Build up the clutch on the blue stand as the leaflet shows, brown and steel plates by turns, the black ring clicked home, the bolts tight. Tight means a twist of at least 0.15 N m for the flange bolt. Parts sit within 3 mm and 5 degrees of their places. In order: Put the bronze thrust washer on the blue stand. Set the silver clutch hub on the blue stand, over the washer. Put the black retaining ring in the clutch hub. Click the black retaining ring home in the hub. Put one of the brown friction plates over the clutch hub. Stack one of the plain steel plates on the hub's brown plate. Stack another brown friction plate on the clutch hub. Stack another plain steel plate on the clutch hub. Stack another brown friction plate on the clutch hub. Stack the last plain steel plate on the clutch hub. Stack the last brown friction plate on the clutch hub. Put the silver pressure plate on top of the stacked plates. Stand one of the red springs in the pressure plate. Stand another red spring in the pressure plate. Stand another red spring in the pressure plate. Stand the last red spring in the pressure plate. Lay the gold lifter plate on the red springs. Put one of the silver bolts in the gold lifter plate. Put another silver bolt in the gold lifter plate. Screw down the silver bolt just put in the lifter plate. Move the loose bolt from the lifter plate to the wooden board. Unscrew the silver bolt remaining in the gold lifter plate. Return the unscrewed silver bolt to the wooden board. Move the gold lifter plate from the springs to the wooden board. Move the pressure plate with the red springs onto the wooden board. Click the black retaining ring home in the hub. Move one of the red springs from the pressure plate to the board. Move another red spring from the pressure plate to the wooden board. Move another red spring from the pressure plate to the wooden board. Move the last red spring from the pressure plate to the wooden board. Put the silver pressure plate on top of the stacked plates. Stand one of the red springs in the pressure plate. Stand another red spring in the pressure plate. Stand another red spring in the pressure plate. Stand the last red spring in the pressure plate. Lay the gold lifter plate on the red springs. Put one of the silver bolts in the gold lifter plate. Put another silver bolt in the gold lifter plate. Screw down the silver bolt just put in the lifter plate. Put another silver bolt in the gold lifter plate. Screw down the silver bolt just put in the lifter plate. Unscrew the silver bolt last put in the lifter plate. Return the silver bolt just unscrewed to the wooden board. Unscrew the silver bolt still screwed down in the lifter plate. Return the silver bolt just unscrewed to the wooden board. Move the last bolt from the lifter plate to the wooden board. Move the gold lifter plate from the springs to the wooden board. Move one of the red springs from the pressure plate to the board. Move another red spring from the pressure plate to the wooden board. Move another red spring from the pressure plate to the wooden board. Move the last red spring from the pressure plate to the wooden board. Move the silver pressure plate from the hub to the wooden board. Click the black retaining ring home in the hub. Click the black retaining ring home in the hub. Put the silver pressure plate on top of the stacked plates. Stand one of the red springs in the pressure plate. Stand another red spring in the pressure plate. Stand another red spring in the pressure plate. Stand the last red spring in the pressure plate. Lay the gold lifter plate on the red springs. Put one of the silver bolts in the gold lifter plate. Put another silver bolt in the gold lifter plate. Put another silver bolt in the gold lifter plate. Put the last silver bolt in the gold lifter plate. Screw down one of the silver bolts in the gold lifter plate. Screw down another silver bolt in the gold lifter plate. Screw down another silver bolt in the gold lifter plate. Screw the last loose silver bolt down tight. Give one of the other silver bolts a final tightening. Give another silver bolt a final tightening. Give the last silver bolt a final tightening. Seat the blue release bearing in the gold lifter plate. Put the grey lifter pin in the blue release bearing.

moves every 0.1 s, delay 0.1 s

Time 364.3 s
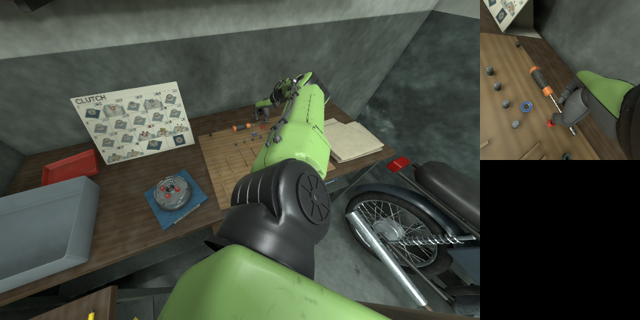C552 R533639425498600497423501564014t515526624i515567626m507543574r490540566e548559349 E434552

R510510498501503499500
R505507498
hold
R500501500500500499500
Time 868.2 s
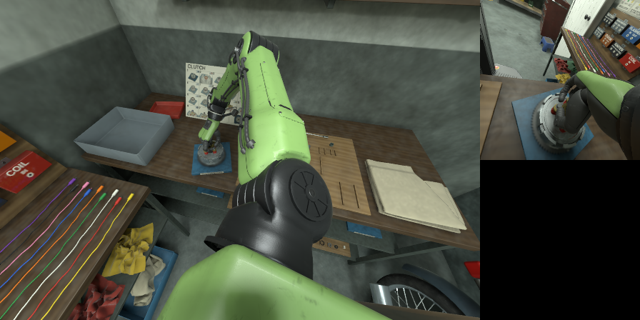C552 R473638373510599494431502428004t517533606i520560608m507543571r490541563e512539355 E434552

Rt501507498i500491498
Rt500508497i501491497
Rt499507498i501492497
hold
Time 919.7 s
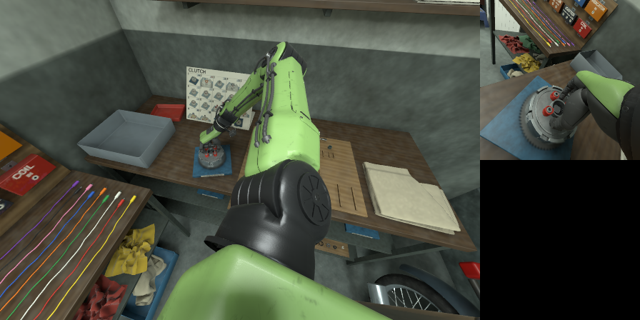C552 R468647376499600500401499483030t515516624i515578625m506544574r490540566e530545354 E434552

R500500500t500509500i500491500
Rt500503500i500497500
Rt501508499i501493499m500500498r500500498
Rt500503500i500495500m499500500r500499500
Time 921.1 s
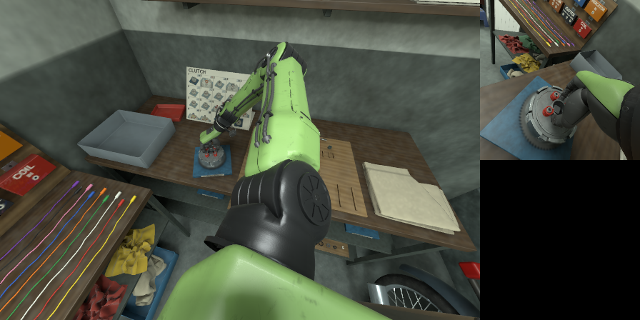C552 R468647376499600500401499483019t515523624i515571625m506543568r490540560e530545355 E434552

Rt500499500i500501500m500500502r500500502
Rt500498500i500502500m500500502r500500502
Rt500498500i500502500
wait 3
R499500501500501500500t500499500i500501500m500500501r500500501
R499500501500502500500m500500503r500500503
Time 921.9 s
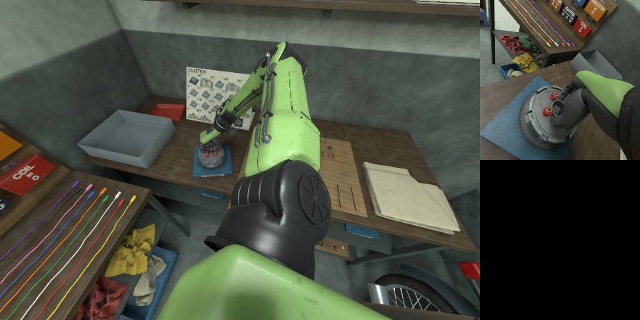C552 R468647377499600500401499483023t515520624i515573625m506543570r490540562e530545355 E434552

Rt500499500i500501500
R500501500500501500500
hold
Rt500499500i500501500m500500501r500500501
Rt500504500i500497500m500500502r500500502
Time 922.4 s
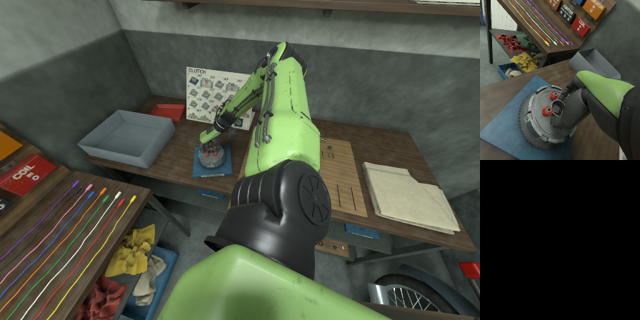C552 R468647377499600500401500485025t515519624i515575625m506543573r490540565e530545354 E434552

Ri500496500
Rt500504500
Rt500499500i500499500
R499500500t500504499i500496499m500500499r500500499
Rt501510498i501490498m500500497r500500497
Rt501515497i502487497
Rm500500497r500500497
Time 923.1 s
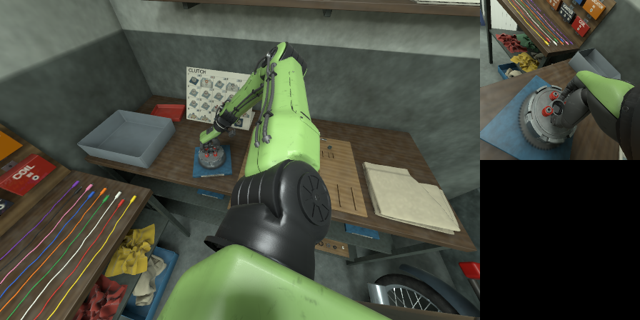C552 R468647377500600500401500485020t515522624i515571625m507543572r490540564e530545354 E434552

Ri502487497m500500497r500500497
Rt501511498i501489498m500500497
Rt500507499i500494499m500500497r500500497
Rt500505499i500495499m500500497r500500497
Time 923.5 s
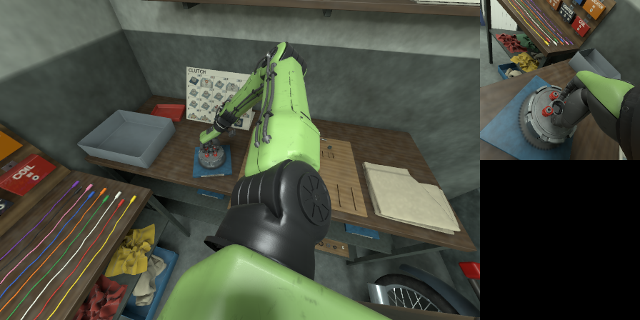C552 R468647377500600500401500485020t515522624i516571625m507543569r490540561e530545354 E434552

Rm500500497r500501497
Rm500501498
Rr500502499
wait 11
Rt500503500i500497500
Rt499500500i500499500
Rt500498500i500502500
Rt500497500i500503500
hold
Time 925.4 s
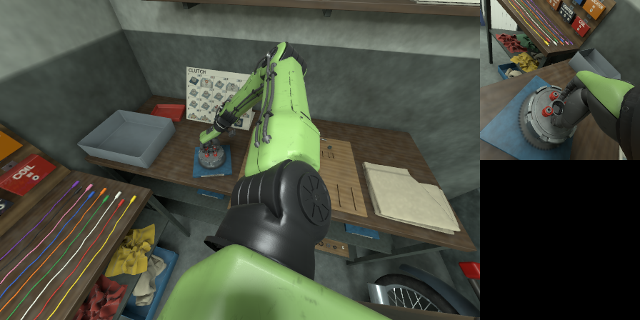C552 R468647377500600500401500485023t515521624i515572625m507544565r490542558e530545355 E434552

Rm500500501r500500501
Rt500499500i500501500m500499505r500499504
Rt500499500i500501500m500500506r500498506
Ri500501500m500500506r500498506
Ri500501500m500500504r500499504
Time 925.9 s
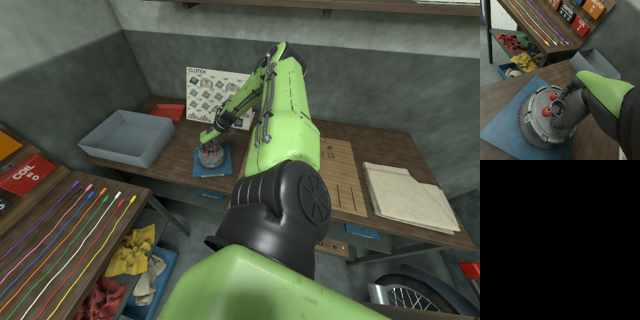C552 R468647377500600500401500485026t515518624i515575625m507544570r490541561e530545355 E434552

hold
Rr500500501
Rm500500501r500500501
hold
R500499500
hold
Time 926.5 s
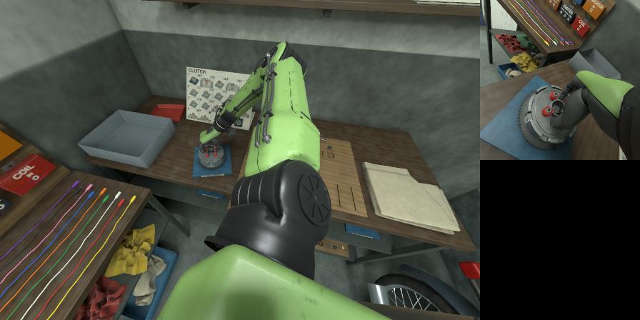C552 R468647377500600500401500485027t515518624i515576625m506544574r490540566e530545355 E434552

hold
hold
Rt500505500i500495500
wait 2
Rt500499500
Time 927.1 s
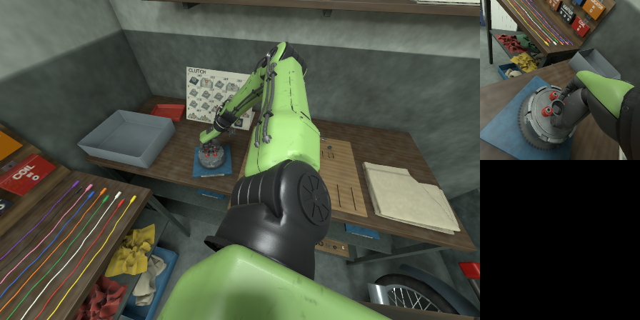C552 R468647377499600500401499485022t515521624i515573625m507544574r490540566e530545355 E434552

Rt500504499i500495499
Rt501510498i501490498m500500497r500500497
Rt501515497i501486497
Ri502487497m500500497r500500497
Ri502487497m500500497r500500497
Rm500500497
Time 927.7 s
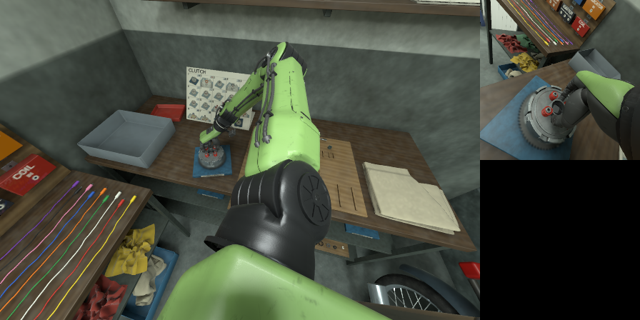C552 R468647377499600500401499485020t515522624i515571625m507544571r490540563e530545354 E434552

Rm500500497r500500497
Rm500500497r500501497
hold
Rm500500497r500501497
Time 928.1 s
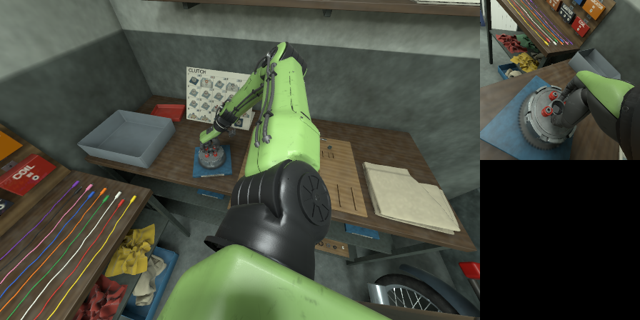C552 R468647377499600500401499485020t515522624i515571625m507544567r490541559e530545354 E434552

hold
R500499500
R500498500m500501498r500501499
R500496500
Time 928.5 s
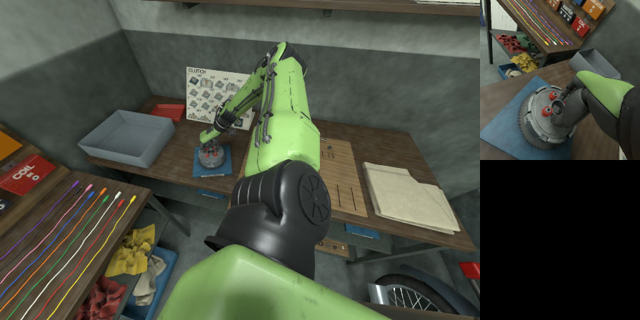C552 R468647377499600500401499485020t515522624i515571625m507544565r490542557e530545354 E434552

R500496499
R500496499
R500496500
R500495500
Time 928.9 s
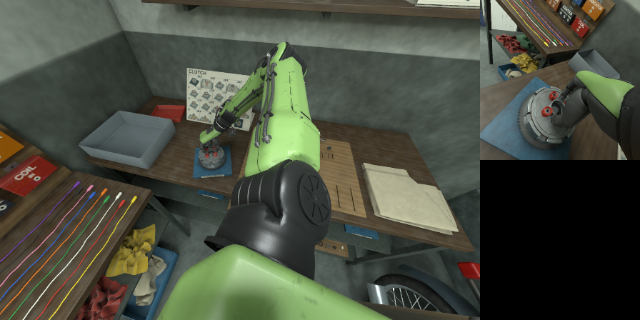C552 R468647377499600500401499485020t515522624i515571625m507545563r490542556e530545354 E434552

R500494500
R500494500
R500494500
R500495500
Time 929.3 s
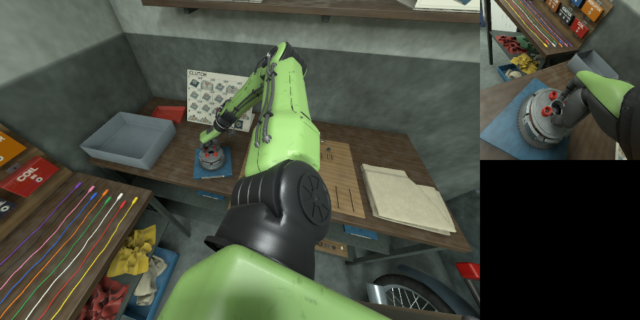C552 R468647377499600500401499485020t515522624i515571625m507545563r490542556e530545354 E434552

R500495500
R499495500
R499494500
R500495499
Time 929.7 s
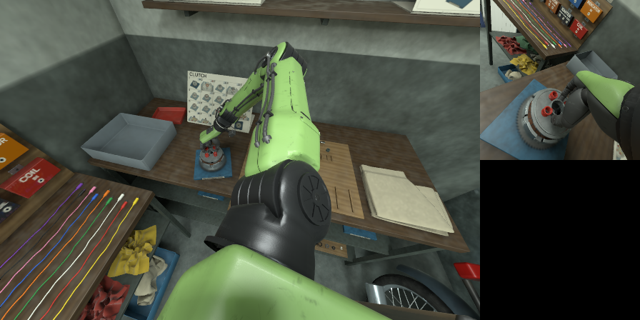C552 R468647377499600500401499485020t515522624i515571625m507545563r490542556e530545354 E434552

R500495499
R500496499
R500497500
R500497500
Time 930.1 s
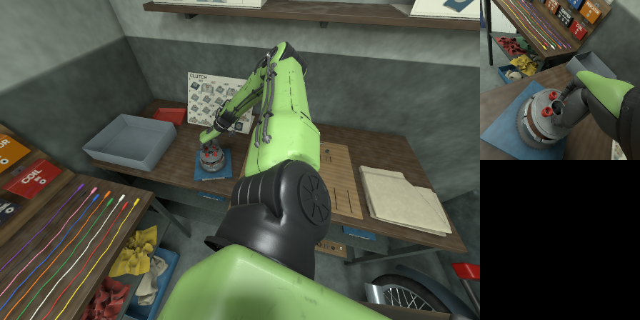C552 R468647377499600500401499485020t515522624i516571625m507545563r490542556e530545354 E434552

hold
hold
R500499499
hold
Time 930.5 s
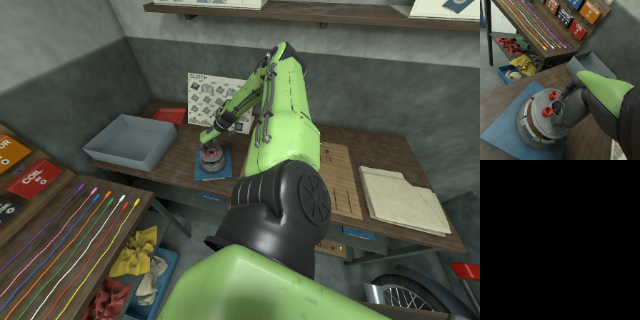C552 R468647377499600500401499485020t515522624i516571625m507545563r490542556e530545354 E434552

hold
hold
hold
hold
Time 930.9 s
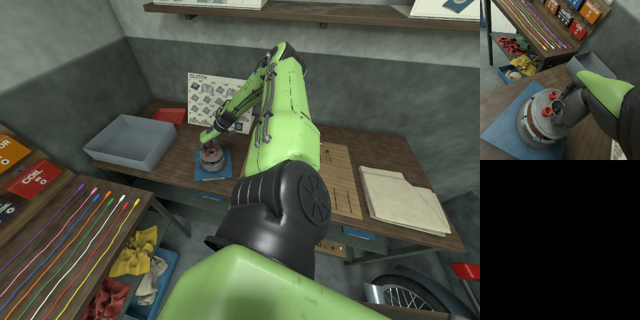C552 R468647377499600500401499485020t515522624i516571625m507545563r490542556e530545354 E434552

R499496500
R499490500e499490500
R500482499e499483500
R501476499e499478500
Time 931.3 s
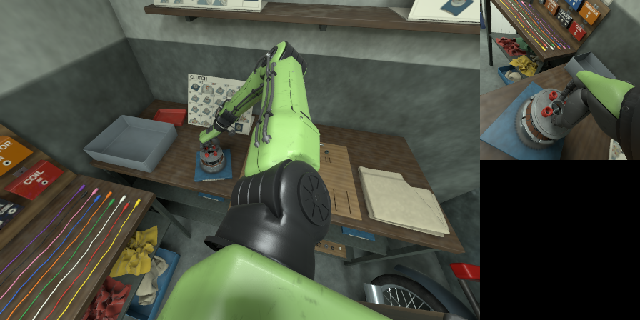C552 R468646377500600500401499485020t515522624i516571625m507545563r490542556e530545354 E434552

R501474499e499477500
R500476499e499477500
R500483499e500482500
R500492499t502514497r500501500e500491500
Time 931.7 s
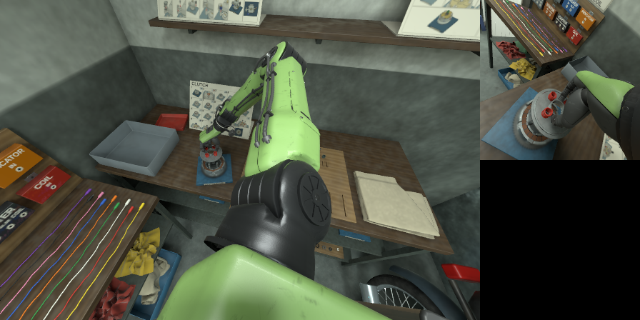C552 R468646377499600500401499485020t515523624i516571625m507545563r490542556e530546355 E434552

hold
hold
hold
hold
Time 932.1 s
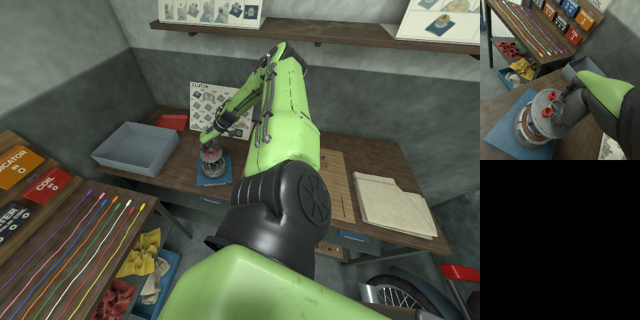C552 R468647377500600500401500485020t515523624i516571625m507545563r490543556e530545354 E434552

R508505500
R517511501500500499500
R522514502
R523513502500499500500
